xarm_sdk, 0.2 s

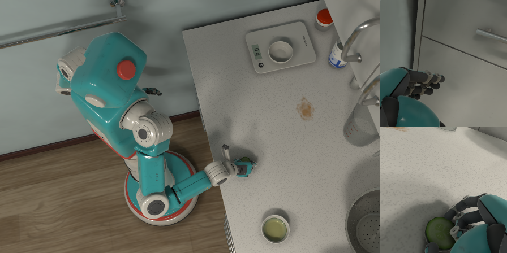R 197 -349 911, 46 29 -84, 52 -86 -2, 17, tips 10 14 72, 10 51 73, 4 29 48, -7 27 42, -14 26 38. L 186 83 772, 16 -88 -45, -97 -21 7, 63, tips 10 8 81, 14 -69 82, 3 -70 83, -8 -70 80, -19 -69 68. Camera -119 -518 2201, 21 28 -94, 67 -74 -7
right.set_servo_cartesian([197.4, -348.7, 910.8, -178.8, -32.8, 30.5])
right.set_gripper_position(222)
right.move_thumb(10.2, 13.7, 71.9)
right.move_index(10.3, 51.4, 72.6)
right.move_middle(4.0, 28.9, 47.6)
right.move_ring(-6.5, 26.6, 42.0)
right.move_little(-13.8, 25.7, 38.2)
left.set_servo_cartesian([186.0, 83.2, 771.6, 170.7, -63.1, -69.4])
left.set_gripper_position(850)
left.move_thumb(9.9, 7.6, 81.4)
left.move_index(13.9, -69.4, 82.1)
left.move_middle(2.6, -69.7, 82.7)
left.move_ring(-8.3, -70.3, 80.2)
left.move_little(-18.6, -68.6, 67.6)

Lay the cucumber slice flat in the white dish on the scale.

right.set_servo_cartesian([196.7, -348.5, 919.1, -178.8, -32.8, 30.5])
right.set_gripper_position(172)
right.move_thumb(9.9, 15.9, 71.3)
right.move_index(10.2, 47.5, 72.3)
right.move_middle(4.0, 28.9, 45.6)
right.move_ring(-6.6, 26.6, 40.9)
right.move_little(-13.9, 25.7, 36.5)
